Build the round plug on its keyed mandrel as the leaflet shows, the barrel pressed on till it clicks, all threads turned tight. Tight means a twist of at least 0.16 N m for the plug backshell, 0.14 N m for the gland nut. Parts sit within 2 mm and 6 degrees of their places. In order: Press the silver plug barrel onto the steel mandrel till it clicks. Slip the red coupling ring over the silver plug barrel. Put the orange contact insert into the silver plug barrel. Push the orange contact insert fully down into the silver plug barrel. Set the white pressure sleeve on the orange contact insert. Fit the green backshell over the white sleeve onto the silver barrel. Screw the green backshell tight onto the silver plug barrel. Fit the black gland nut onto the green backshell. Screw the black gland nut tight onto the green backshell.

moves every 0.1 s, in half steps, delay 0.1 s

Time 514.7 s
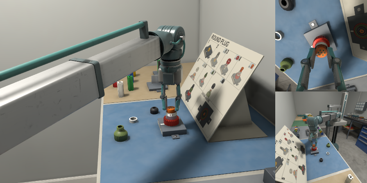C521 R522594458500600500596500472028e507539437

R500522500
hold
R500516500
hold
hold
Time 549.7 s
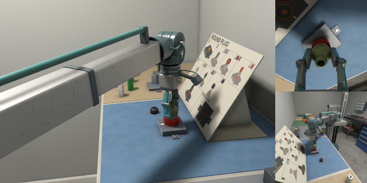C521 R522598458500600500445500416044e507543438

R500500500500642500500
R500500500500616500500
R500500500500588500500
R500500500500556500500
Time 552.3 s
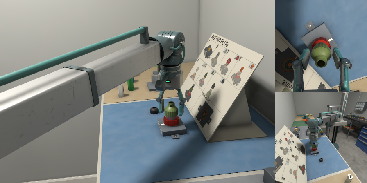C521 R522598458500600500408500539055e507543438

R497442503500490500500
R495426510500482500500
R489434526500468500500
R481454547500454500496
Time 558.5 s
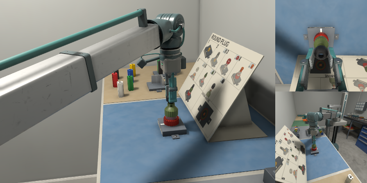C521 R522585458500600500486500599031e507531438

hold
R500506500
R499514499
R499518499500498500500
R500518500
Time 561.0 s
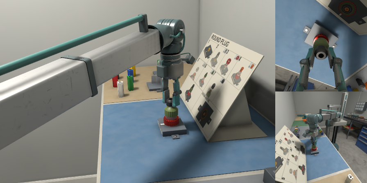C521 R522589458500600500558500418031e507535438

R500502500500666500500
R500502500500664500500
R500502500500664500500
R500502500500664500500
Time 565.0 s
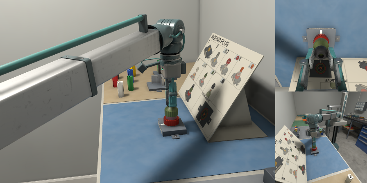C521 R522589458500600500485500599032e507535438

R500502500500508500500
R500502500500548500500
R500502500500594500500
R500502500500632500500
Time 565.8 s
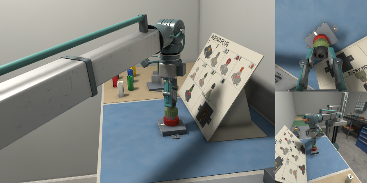C521 R522589458500600500557500582032e507535438

R500502500500664500500
R500502500500664500500
R500502500500664500500
R500502500499666499500
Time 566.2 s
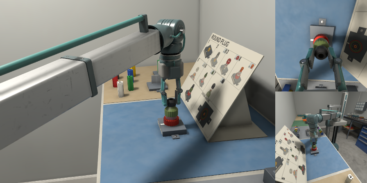C521 R522589458500600500599500511032e507535438

R500502500499666499500
R500502500499666499500
R500502500500664500500
R500502500500664500500
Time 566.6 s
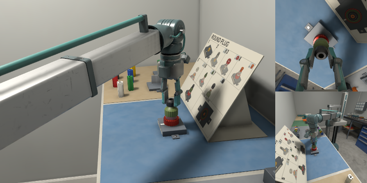C521 R522589458500600500573500432032e507535438

R500502500500664500500
R500502500500664500500
R500502500500664500500
R500502500500664500500
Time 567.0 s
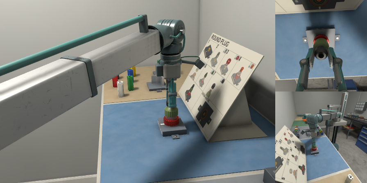C521 R522589458500600500497500400032e507535438

R500502500500664500500
R500502500500658500500
R500502500500646500500
R500502500499610501500
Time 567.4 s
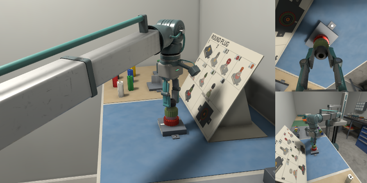C521 R522589458500600500423500436032e507535437

R500502500499572501510
R500502500499536501507
hold
R500500500
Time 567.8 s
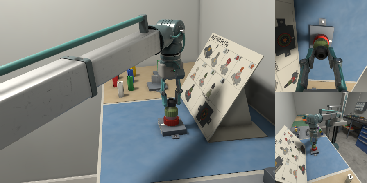C521 R522590458500600500402500479034e507535438

hold
hold
hold
R500500500500450500500
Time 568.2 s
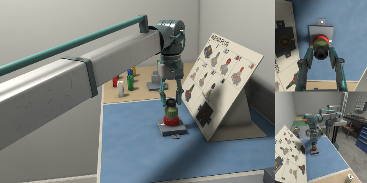C521 R522590458499600500402499481039e508535438

R500500500500402500500
R500500500500358500500
R500500500500340500500
R500500500500332500500
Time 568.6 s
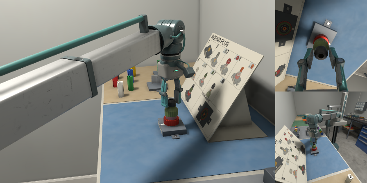C521 R522590458500600499421499439039e507535438

R500500500500330500500
R500500500500328500500
R500500500501328501500
R500500500501328501500
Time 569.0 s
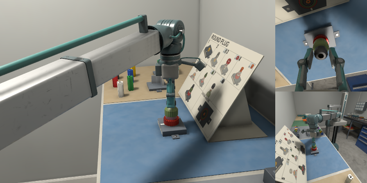C521 R522590458500600500497500400039e507535438

R500500500500328500500
R500500500500328500500
R500500500500328500500
R500500500500328500500
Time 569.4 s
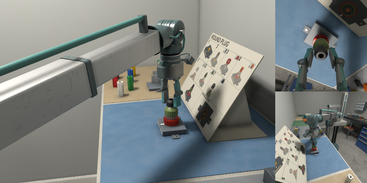C521 R522590458500600500576500435039e507535438

R500500500500328500500
R500500500500328500500
R500500500500328500500
R500500500500330500500
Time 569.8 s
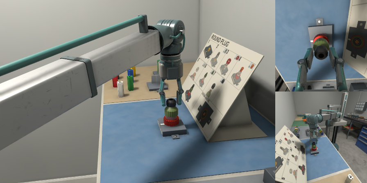C521 R522590458500600500598500518039e507535438

R500500500500330500500
R500500500500328500500
R500500500500332500500
R500500500500352500500
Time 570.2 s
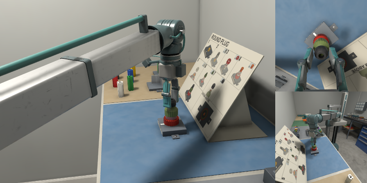C521 R522590458500600500548500588039e507535438

R500500500500382500488
R500500500500422500500
hold
hold
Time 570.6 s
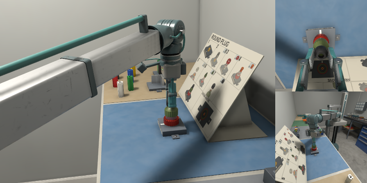C521 R522589458500600500489500599032e507535438

R500500500500502500500
R500500500500546500495
R500500500500594500500
R500500500500632500500
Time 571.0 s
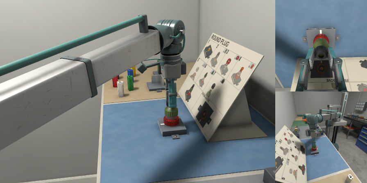C521 R522589458500600500489500599031e507535438

R500500500500652500500
R500500500500660500500
R500500500500664500500
R500500500500664500500
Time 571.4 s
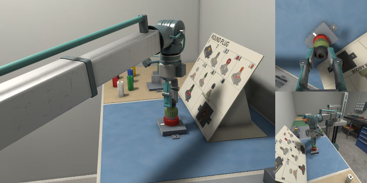C521 R522590458500600500557500582031e507535438

R500500500500664500500
R500500500500664500500
R500500500499666499500
R500500500499666499500
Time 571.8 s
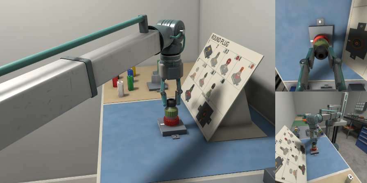C521 R522590458500600500600500500031e507535437

R500500500500666500500
R500500500500664500500
R500500500500664500500
R500500500500664500500
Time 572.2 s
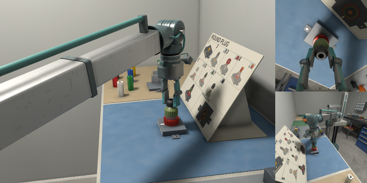C521 R522590458500600500566500425031e507535438

R500500500500664500500
R500500500500664500500
R500500500499664499500
R500500500499666499500
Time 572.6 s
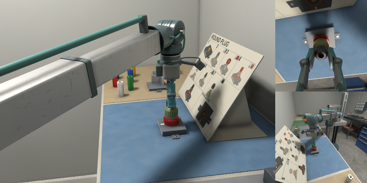C521 R522590458500600500487500401031e507535438

R500500500499664499500
R500500500500658500500
R500500500500644500500
R500500500500610500500
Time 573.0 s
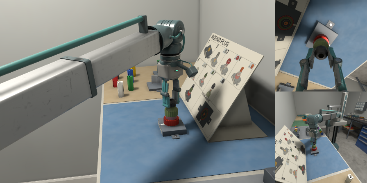C521 R522590458500600500417500444031e507535438

R500500500500572500510
R500500500500536500507
R500500500500516500500
hold
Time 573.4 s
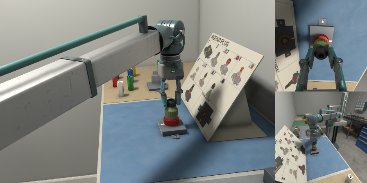C521 R522590458500600500402500480038e507535438

hold
hold
hold
R500500500500450500500
R500500500500400500500
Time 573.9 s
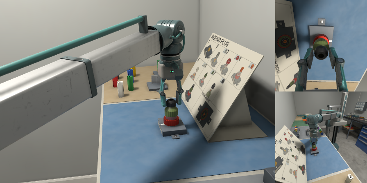C521 R522590458500600500402500481039e507535438

R500500500500358500500
R500500500500338500500
R500500500500332500500
R500500500500330500500
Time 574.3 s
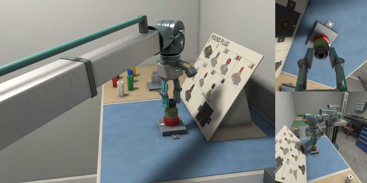C521 R522590458500600500428500431039e507535438

R500500500499330501500
R500500500499328501500
R500500500499328501500
R500500500500328500500
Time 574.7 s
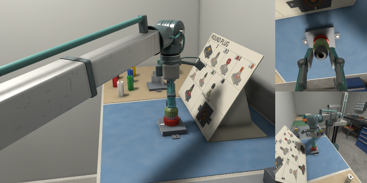C521 R522590458500600500508500400039e507535438

R500500500500328500500
R500500500500328500500
R500500500500328500500
R500500500500328500500
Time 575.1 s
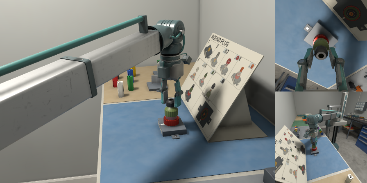C521 R522590458500600500583500444039e507535438

R500500500500328500500
R500500500500328500500
R500500500500328500500
R500500500500330500500
